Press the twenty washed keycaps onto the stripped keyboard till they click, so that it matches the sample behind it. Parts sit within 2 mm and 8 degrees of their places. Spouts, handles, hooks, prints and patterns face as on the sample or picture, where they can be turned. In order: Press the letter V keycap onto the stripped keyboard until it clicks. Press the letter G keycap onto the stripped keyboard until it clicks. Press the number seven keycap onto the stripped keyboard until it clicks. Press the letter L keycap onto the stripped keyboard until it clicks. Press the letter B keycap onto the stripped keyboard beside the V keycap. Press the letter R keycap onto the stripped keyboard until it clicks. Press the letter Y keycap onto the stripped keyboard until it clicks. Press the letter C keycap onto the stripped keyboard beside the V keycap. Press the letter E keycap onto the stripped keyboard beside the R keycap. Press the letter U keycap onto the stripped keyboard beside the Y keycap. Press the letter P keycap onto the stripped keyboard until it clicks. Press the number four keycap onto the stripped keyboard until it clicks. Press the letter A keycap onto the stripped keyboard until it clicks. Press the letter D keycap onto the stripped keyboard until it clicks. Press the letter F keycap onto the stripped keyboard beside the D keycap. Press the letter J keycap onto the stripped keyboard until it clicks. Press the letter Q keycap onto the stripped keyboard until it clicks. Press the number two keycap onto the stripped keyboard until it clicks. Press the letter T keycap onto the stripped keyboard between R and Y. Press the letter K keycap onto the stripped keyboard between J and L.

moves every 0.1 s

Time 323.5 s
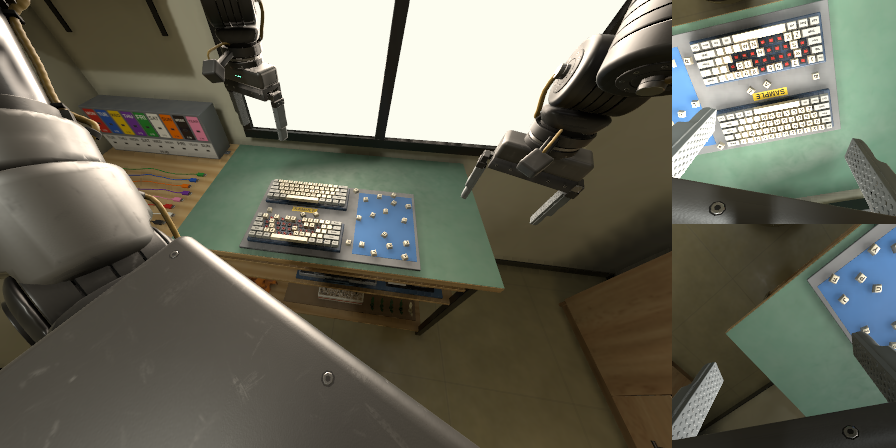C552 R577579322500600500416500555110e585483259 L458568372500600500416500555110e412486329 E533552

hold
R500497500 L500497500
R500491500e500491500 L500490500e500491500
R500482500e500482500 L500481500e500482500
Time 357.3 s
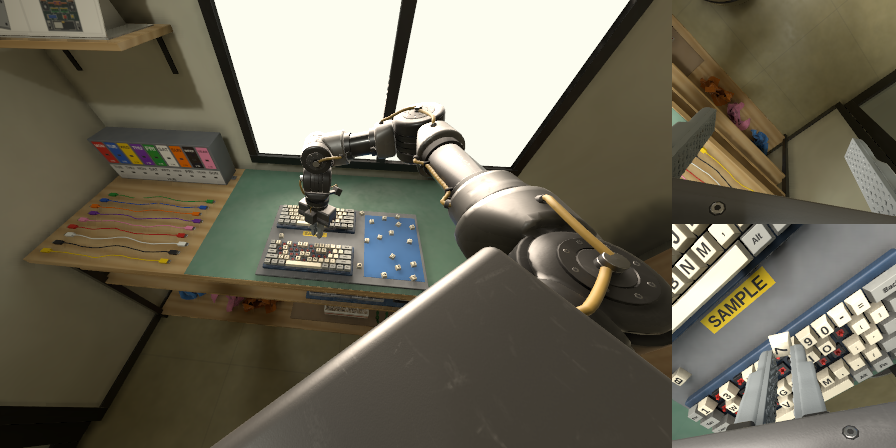C550 R483651363493599489581500441013e544561363 L354568250500600500416500446110e373487190 E467550

R488501494499548501500
R489501495499548501500
R489502494500549501500e501509499
R489504495500547501500
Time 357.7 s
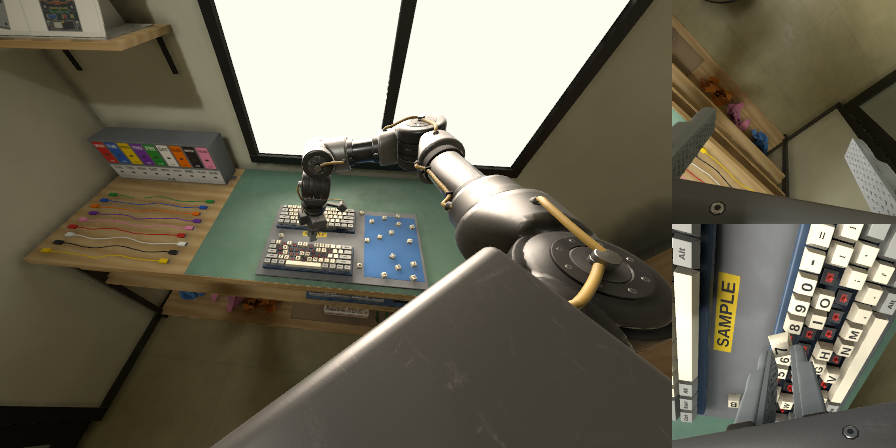C550 R479652361486599496529500404013e546566363 L354568250500600500416500446110e373487190 E467550

R491507495500540501500
R493510496500531501500
R496509498500519500500
R498507499500509500500
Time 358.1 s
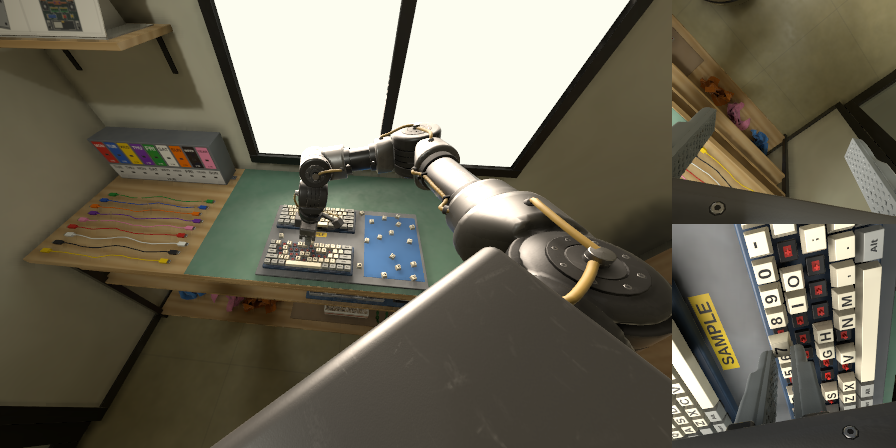C550 R476655360485599501491500400013e545570362 L354568250500600500416500446110e373487190 E467550

hold
hold
hold
R500503500499500499500
R499505501498500499500
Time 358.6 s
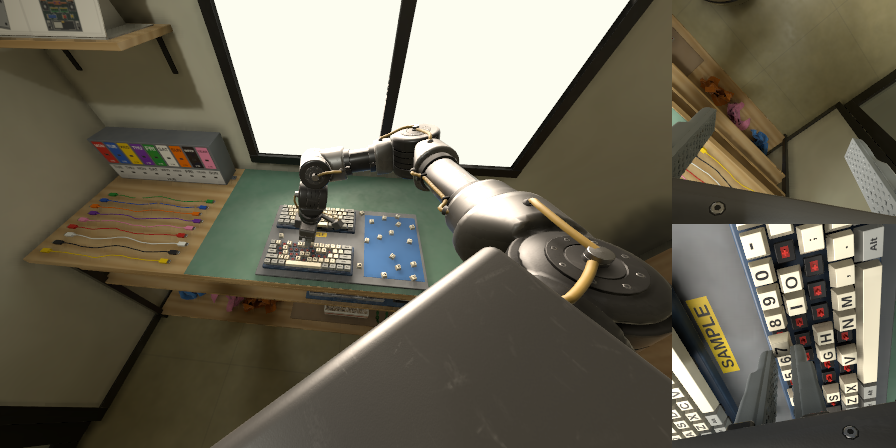C550 R476656359485599501491500400013e544571362 L354568250500600500416500446110e373487190 E467550

R499506500
R499505501
R500503500
R500501500500500500510
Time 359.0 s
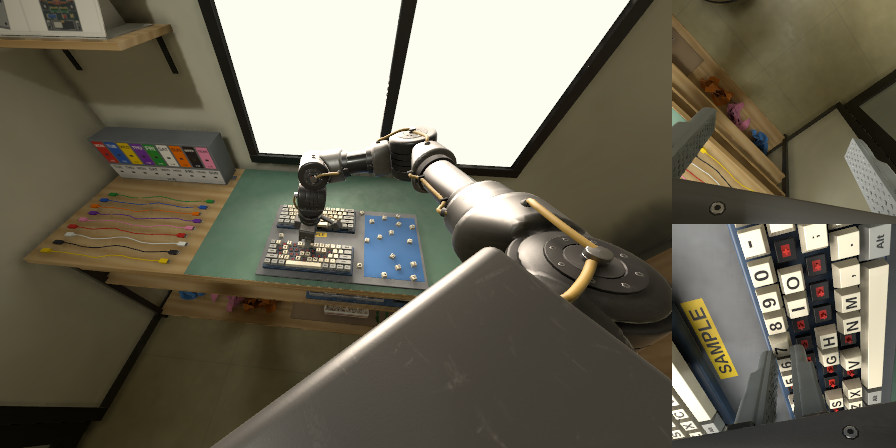C550 R476658360486599500491498400013e543572361 L354568250500600500416500446110e373487190 E467550

R500500500500500500506
R500500500
hold
hold
R501498500501500500500
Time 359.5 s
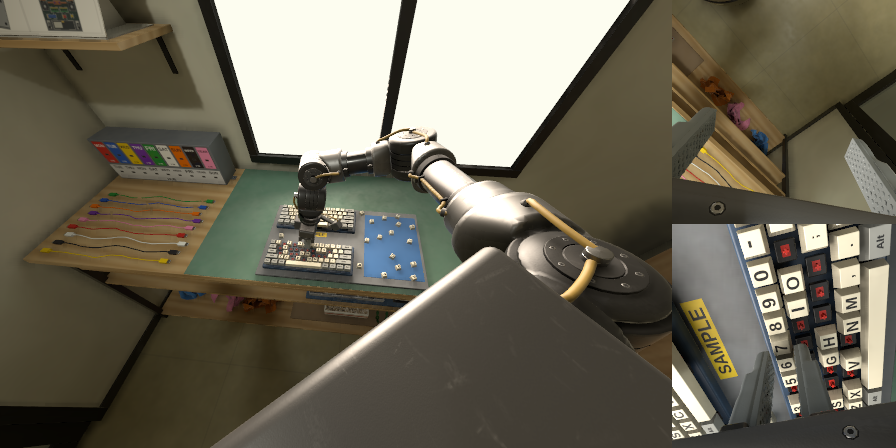C550 R476658360486599500491498400019e543572361 L354568250500600500416500446110e373487190 E467550

R501496499502500501481
hold
hold
hold
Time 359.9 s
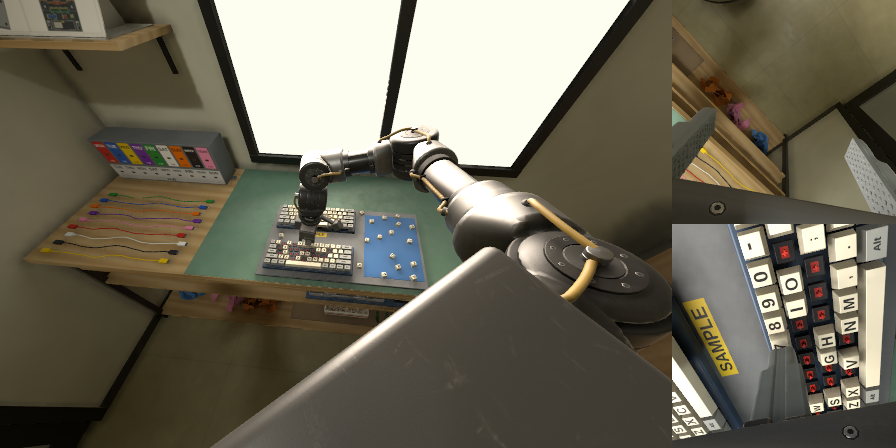C550 R476657359485599501490500400000e544572361 L354568250500600500416500446110e373487190 E467550

R500501500
R500505500
R500510500
R501513500
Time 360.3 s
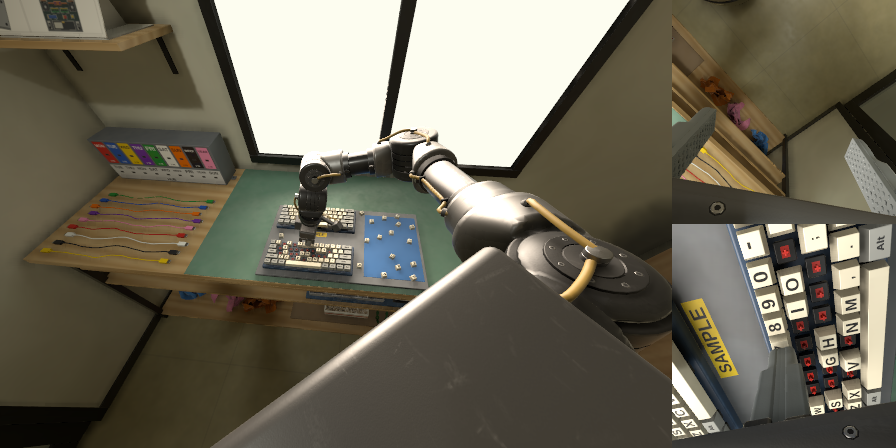C550 R476658360485599502491500400000e544572362 L354568250500600501416500446110e373487190 E467550

R501516500
R501516500
hold
hold
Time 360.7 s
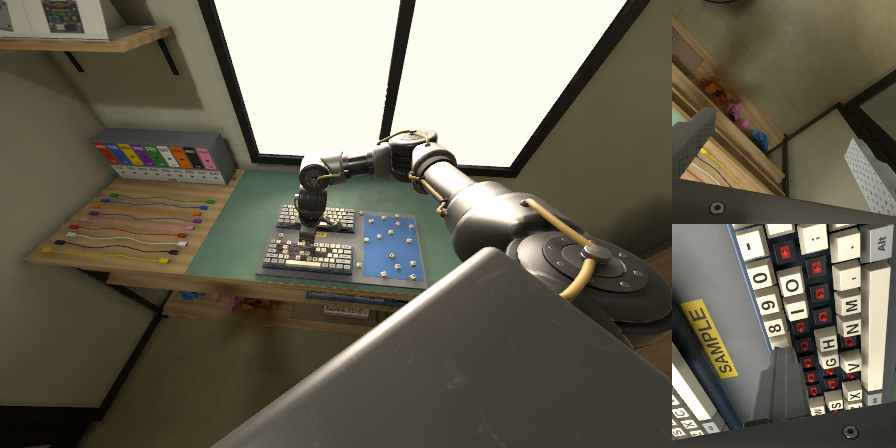C550 R476659361485599502491501400000e543573362 L354568250500600501416500446110e373487191 E467550

hold
hold
R501509500
R501502500499500500522
R502495500
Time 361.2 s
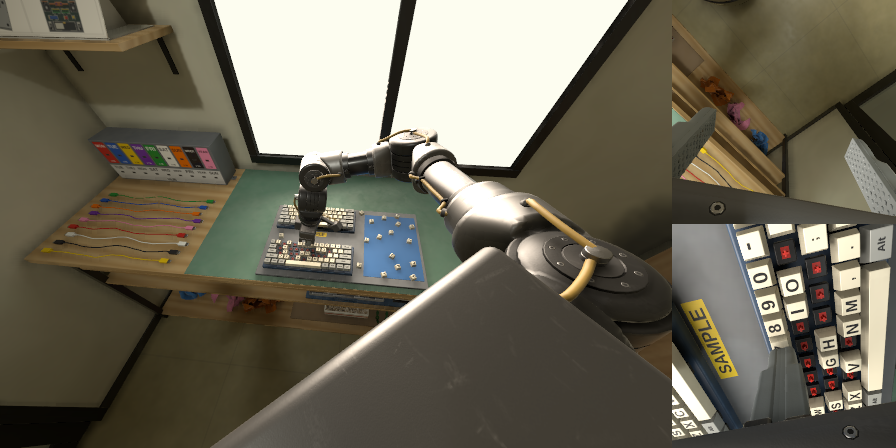C550 R476658360485599502491500400000e544572362 L354568250500600501416500446110e373487190 E467550

R504489501500497500500
R515484501500488500500
R529484502500478500500
R545488505500466500500e543483503
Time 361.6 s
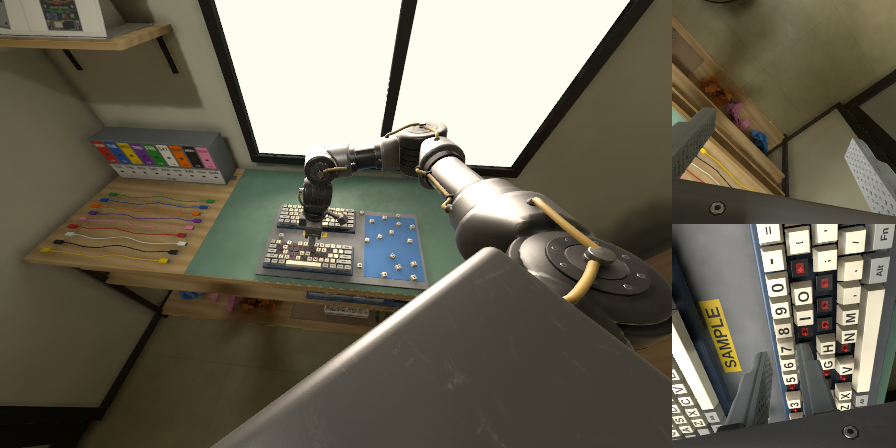C550 R481653360485599499505500400022e550569363 L354568250500600500416500446110e374487190 E467550

R556493507500458500500e548482501
R561497508500454500500
R563500507499452500500
R562504506500452500500
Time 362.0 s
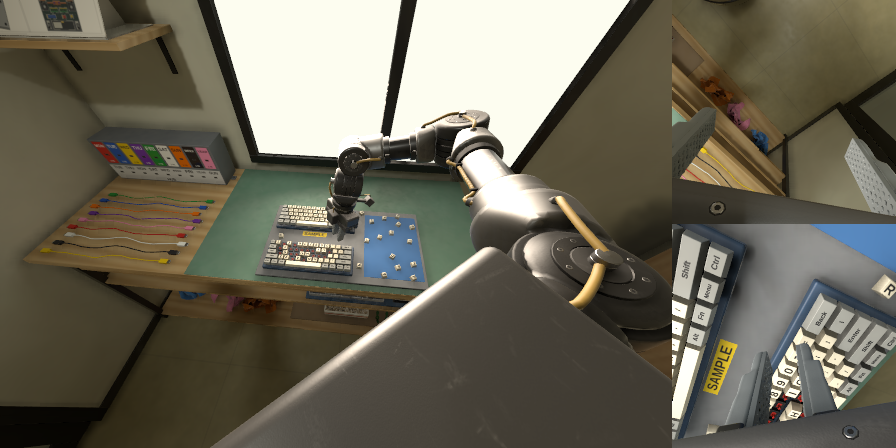C550 R504652363488599491560500420022e569563361 L354568249500600500416500446110e373487190 E467550

R560510507500454500500
R552517506500460500500
R540520505500469499500
R523519503500481499500
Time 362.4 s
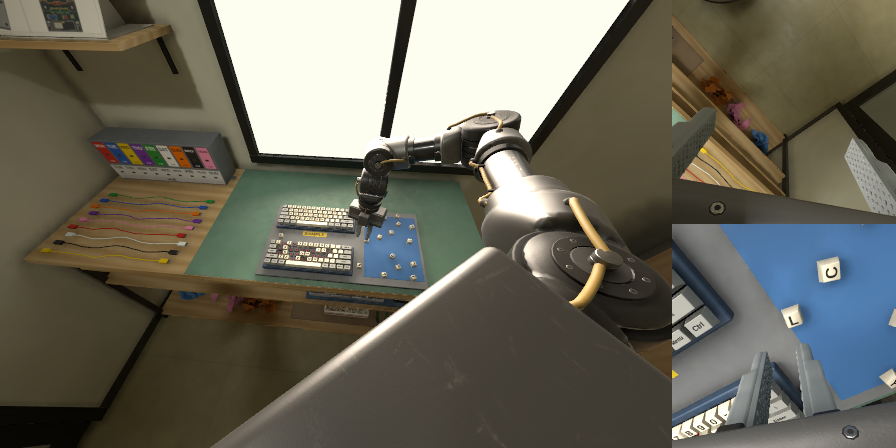C550 R524657365494599486593500462022e581563359 L354568250500600500416500446110e373487190 E467550

R511514502500491500500
R502507500
hold
hold
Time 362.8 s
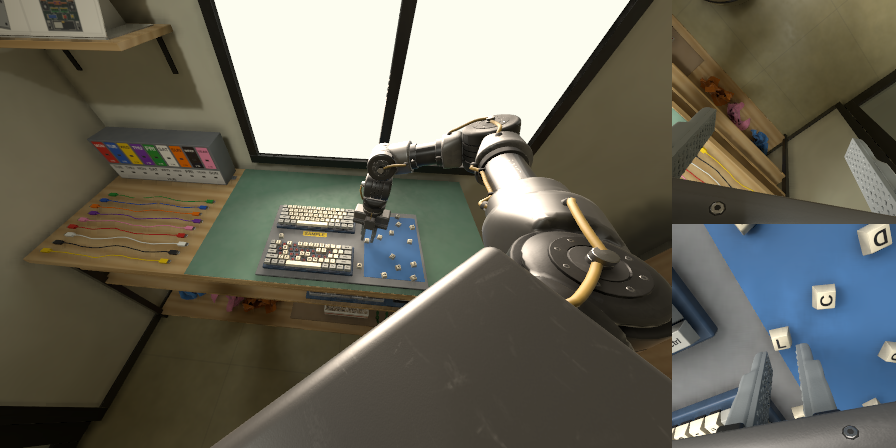C550 R527661365495599486595500470022e582564358 L354568250500600500416500446110e373487190 E467550

hold
hold
R499506500
R499510500
R500509500
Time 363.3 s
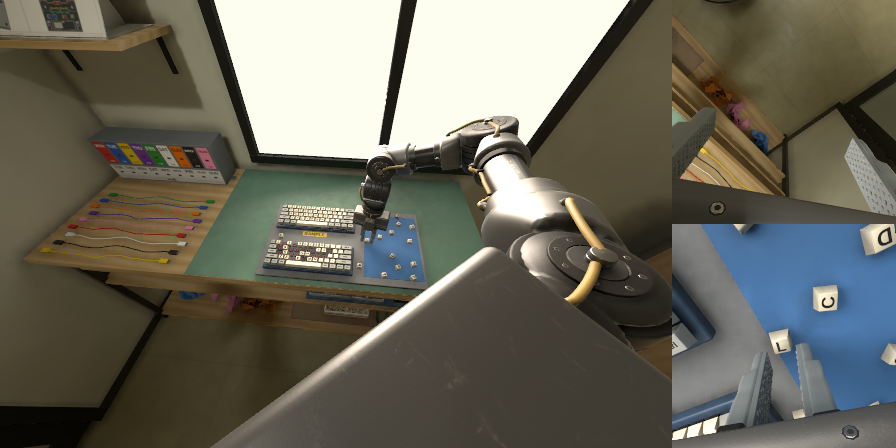C550 R527663365495599486595500470022e581566358 L354568250500600500416500446110e373487190 E467550

R500503500500500500487
hold
hold
R500500500
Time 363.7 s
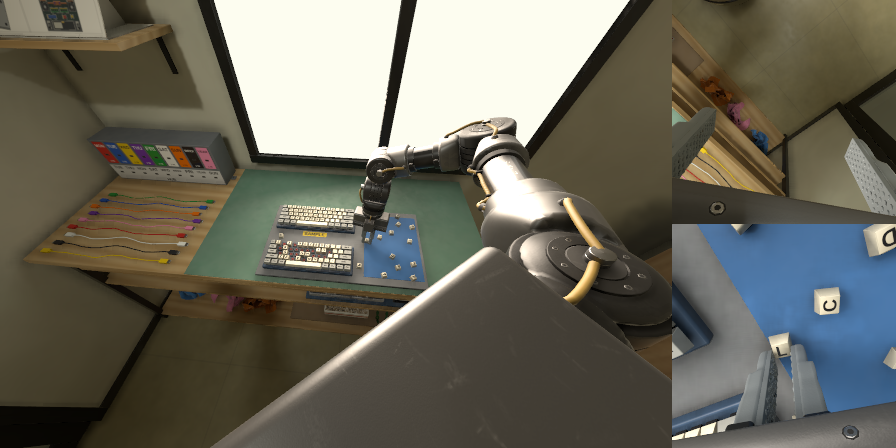C550 R527664365495599485595500470014e581566358 L354568250500600500416500446110e373487190 E467550

R500499500
R499493500
R496485498500499500490
R485475492500497500500e491486505
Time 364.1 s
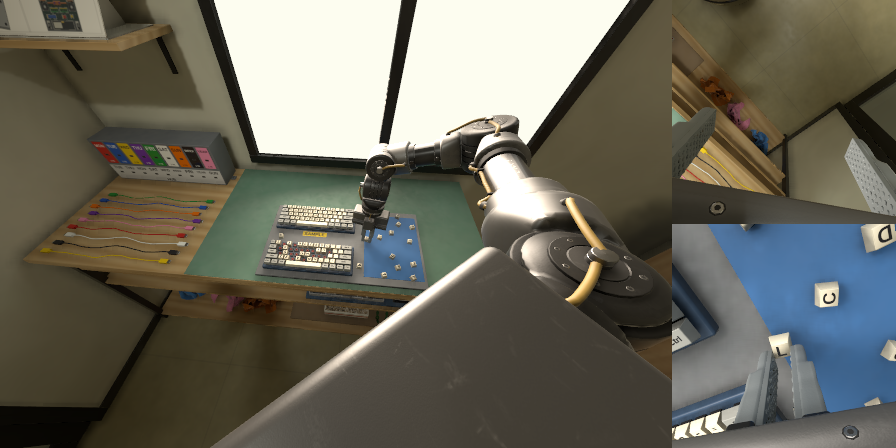C550 R526660365495599486596500471013e581565358 L354568249500600500416500446110e373487190 E467550

R473470485500495500500e481484508
R457473478500493500500
R447483473500492500500
R442495470500491500500
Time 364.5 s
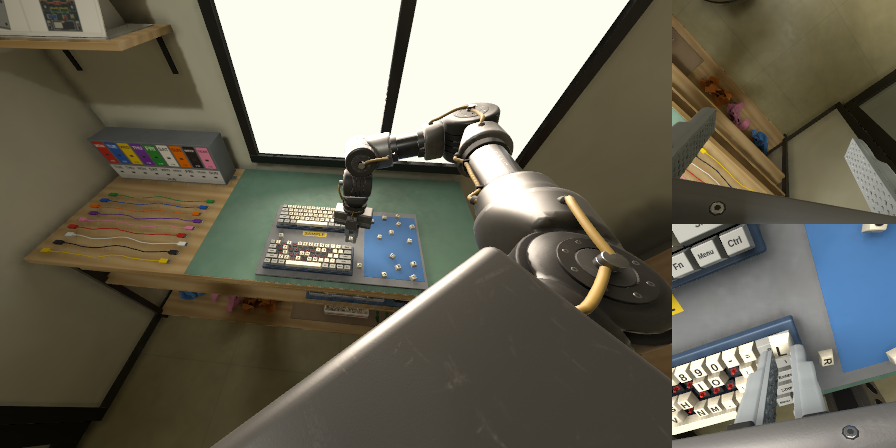C550 R512651358497599486598500478013e570560362 L354568250500600500416500446110e373487190 E467550

R443504471500491500500
R452509475500492500500
R463511481500494500500
R478510488
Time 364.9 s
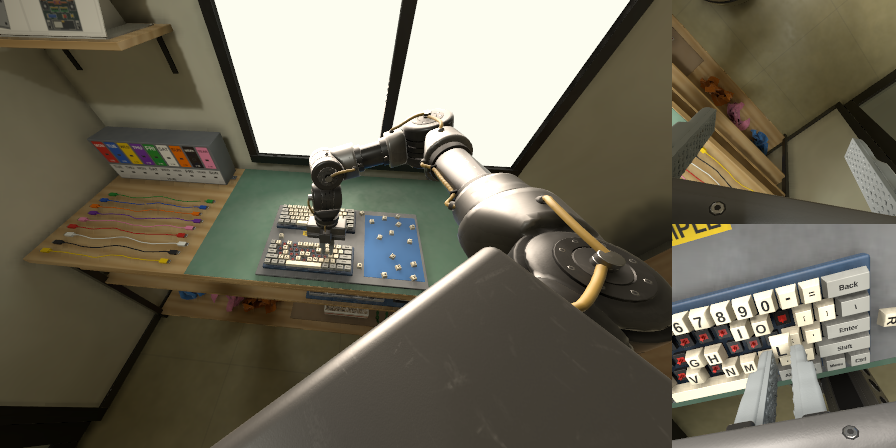C550 R492654347499599485599500490013e550564363 L354568250500600500416500446110e374487190 E467550

R490507495e488503499
R498504499e497499500
hold
R501500500500499500500
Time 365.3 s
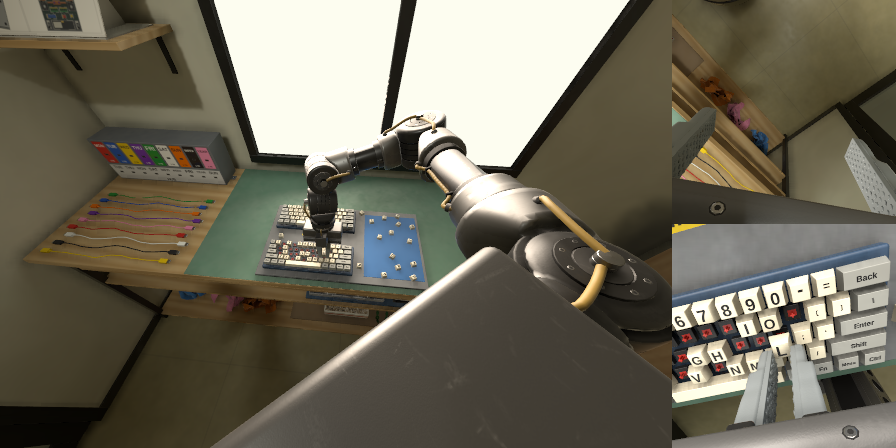C550 R490656346499599485599500490013e546565363 L354568249500600500416500446110e373487190 E467550

hold
hold
hold
R500502500
R500504500500500499500
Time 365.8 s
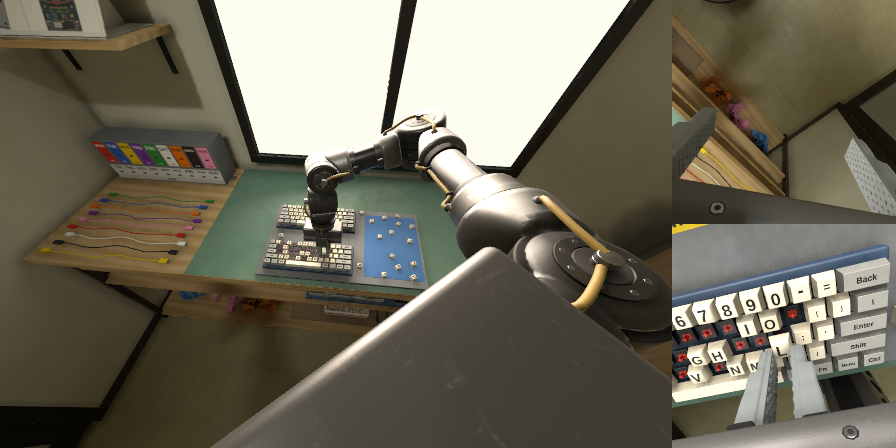C550 R490656346499599485600500491013e547565363 L354568250500600500416500446110e373487190 E467550

R500506500
R500505500
hold
R501501500500500500510
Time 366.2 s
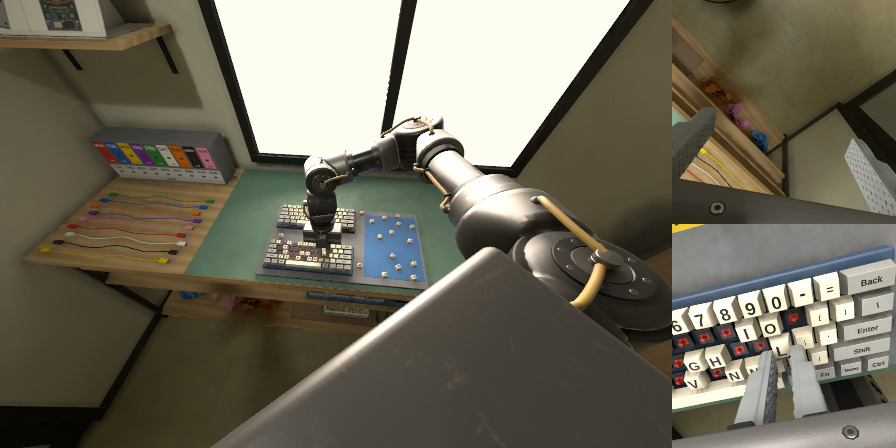C550 R490658346500599485600499491013e546566363 L354568250500600500416500446110e374487190 E467550

R501501500500500500505
hold
hold
hold
R500498500
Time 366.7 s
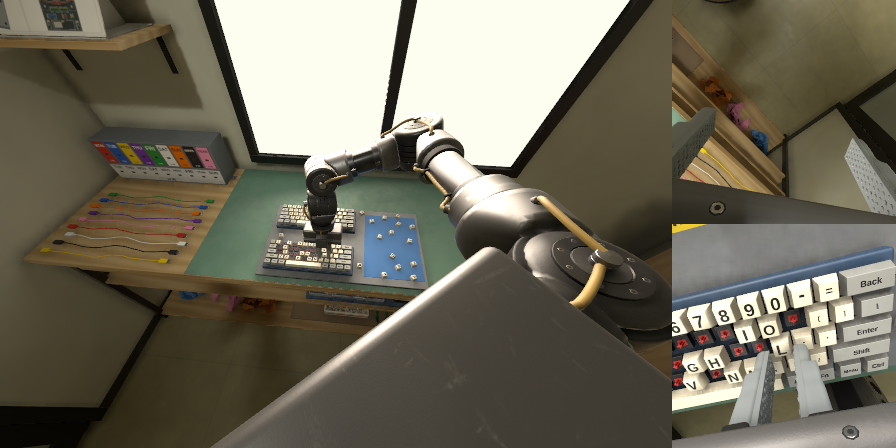C550 R490658346500599485600499491018e546566363 L354568250500600500416500446110e373487190 E467550

R500496499500500501482
hold
R500498500
hold
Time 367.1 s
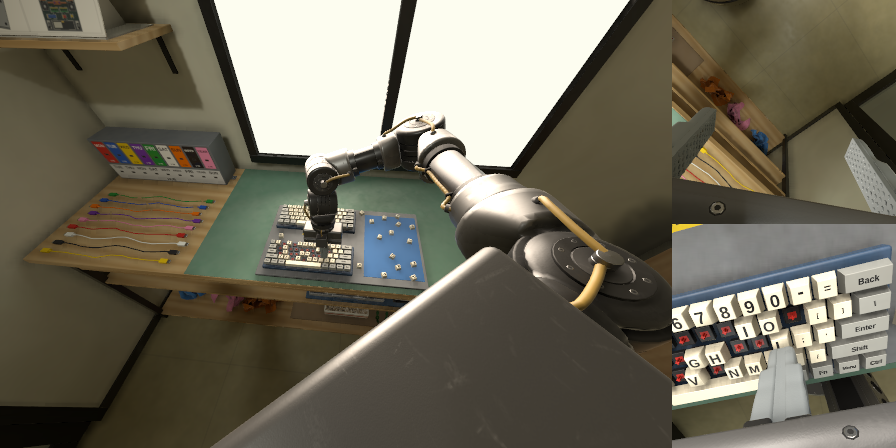C550 R490657346499599485600500491000e546565363 L354568250500600500416500446110e373487190 E467550

R499500500
R500505500
R500510500
R501513500
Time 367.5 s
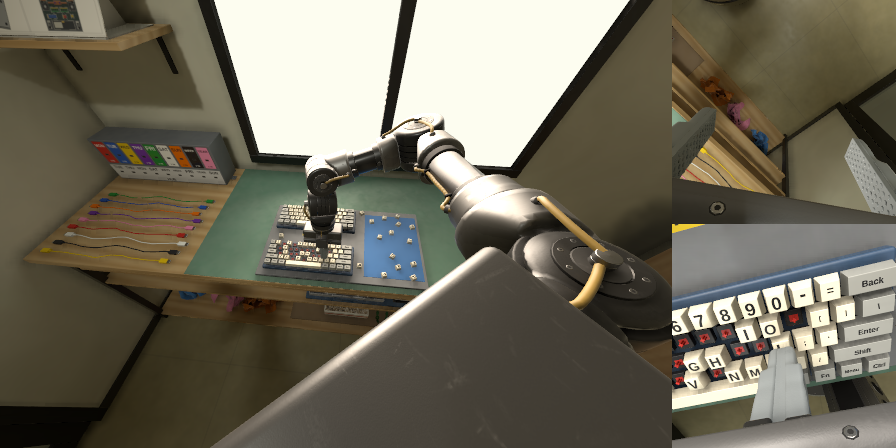C550 R490658347499599485600500491000e546566363 L354568250500600500416500446110e373487190 E467550

R500515500
R501515499
hold
hold
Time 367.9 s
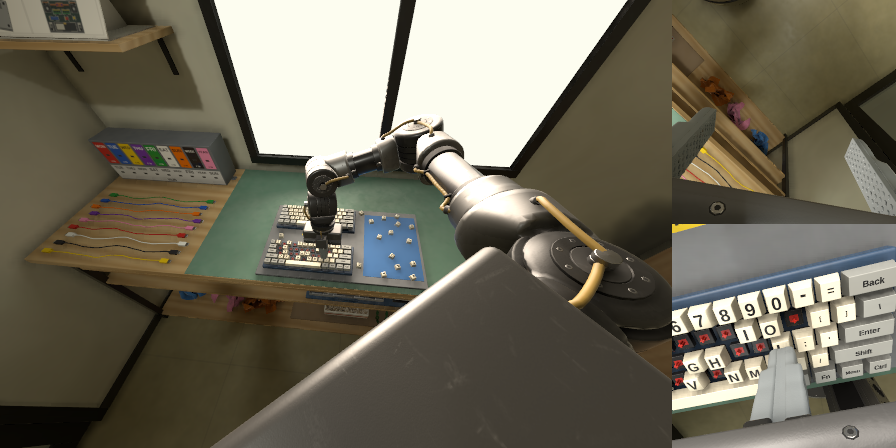C550 R490659347499599487600500491000e546567364 L354568250500600501416500446110e373487191 E467550

hold
hold
R501508500
R500501500498500500522
R499494500
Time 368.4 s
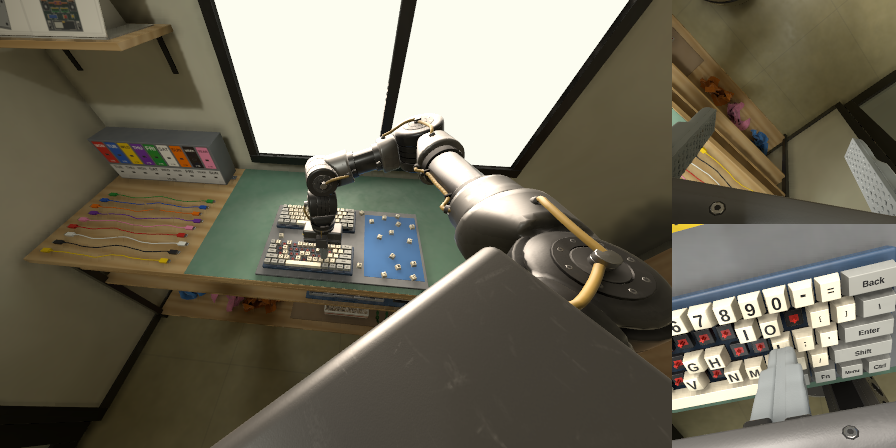C550 R490658347499599485600500491000e546566363 L354568250500600500416500446110e373487190 E467550

R496487502
R484483509500499500500e484480501
R470483517500498500500e469476499
R453488528500497500500e451481495
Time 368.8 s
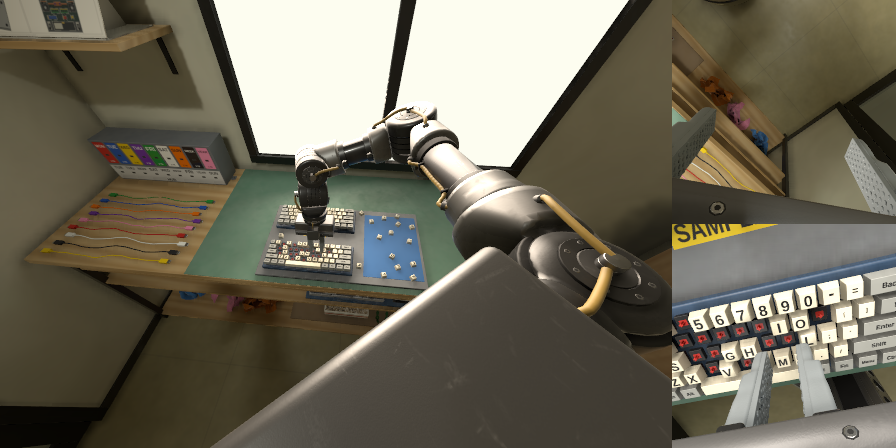C550 R482653351499599485600500492022e540561363 L354568250500600500416500446110e373487190 E467550

R442494535500497500500
R437503538500497500500
R439509536e422502472
R450515529501498500500e428510466
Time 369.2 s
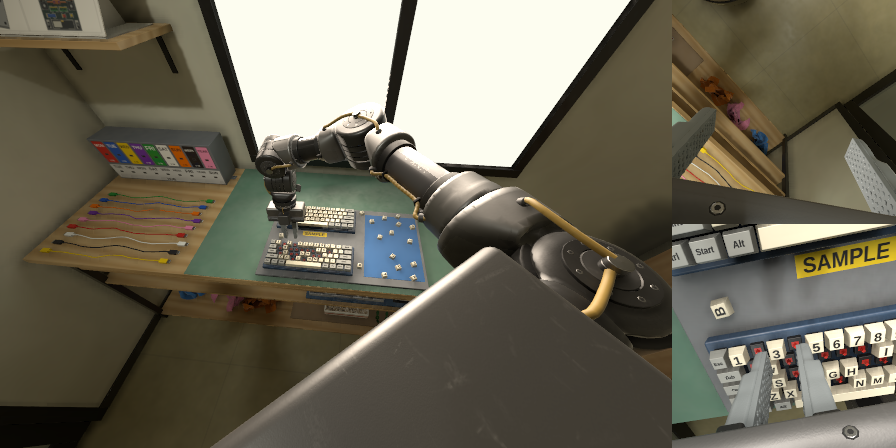C550 R459654365500599484600499496022e514559356 L354568249500600500416500446110e374487190 E467550

R461518524
R474520516501498500500
R485518510
R494513504
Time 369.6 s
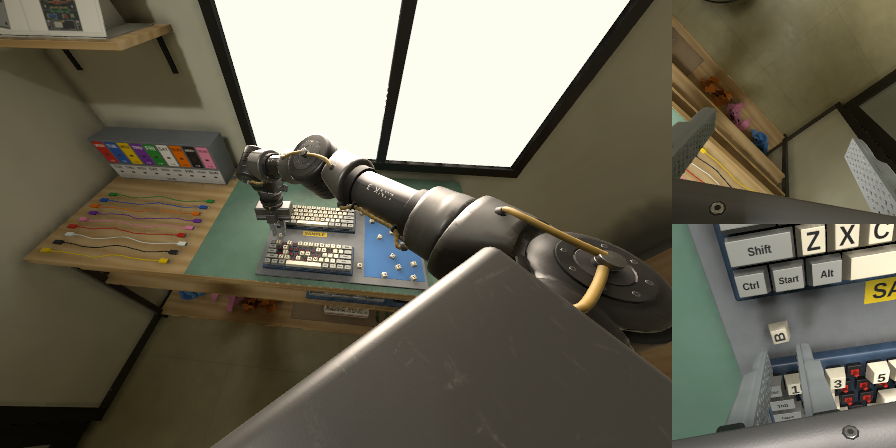C550 R450660371500599484600500498022e493567341 L354568250500600500416500446110e374487190 E467550

hold
hold
hold
hold
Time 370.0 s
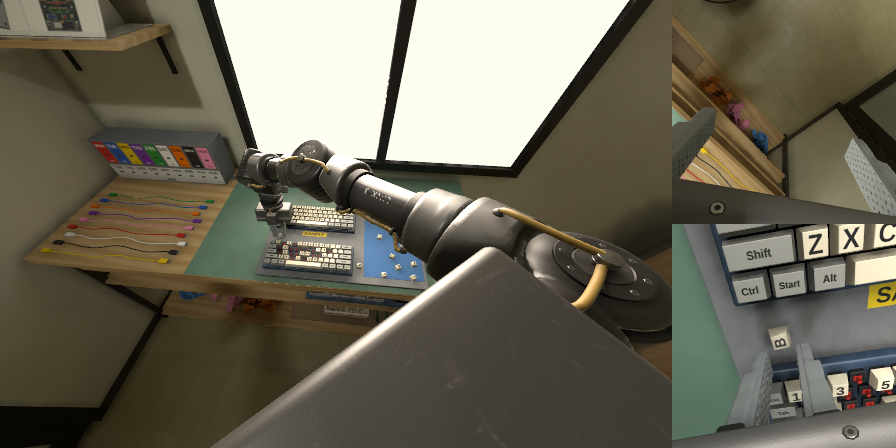C550 R449661371500599485600500498022e492569340 L354568250500600500416500446110e373487190 E467550

R500505501
R500509501
hold
R500504500500501500487
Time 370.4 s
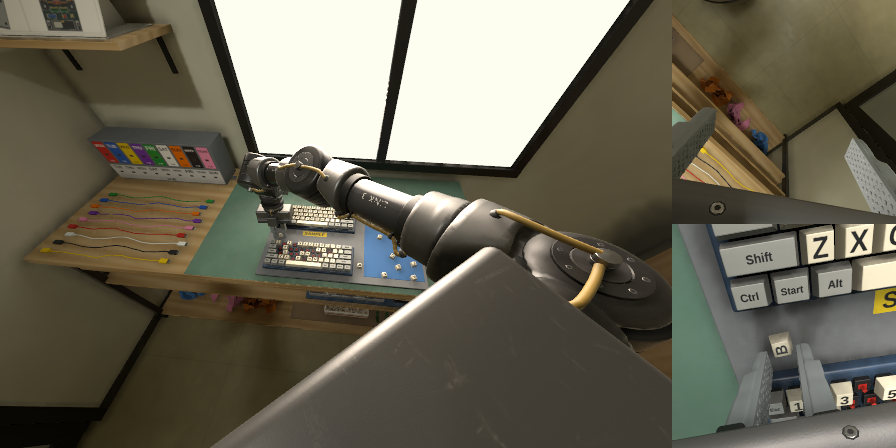C550 R449664371500599485600500498022e491571339 L354568250500600500416500446110e374487190 E467550

R500501500
hold
hold
R500498500
R501492500
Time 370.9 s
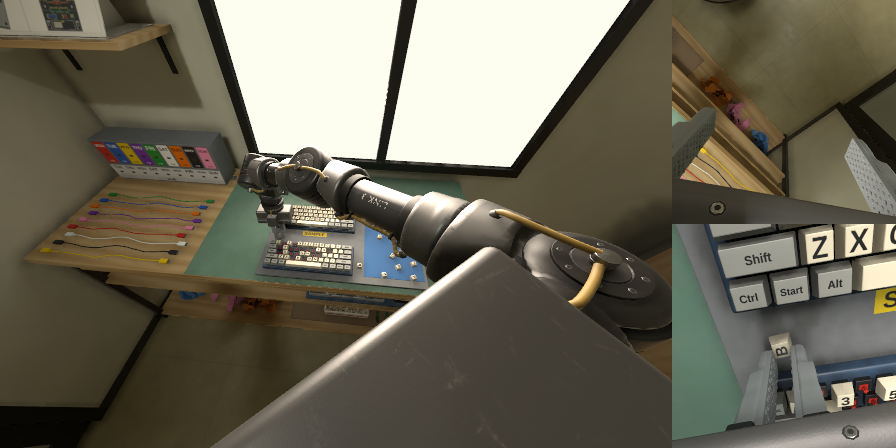C550 R449664371500599485600500497013e491571339 L354568250500600500416500446110e373487190 E467550

R502485498500503500490
R506476494500511500500
R510470488500521500500
R515472483500532500500e558482539
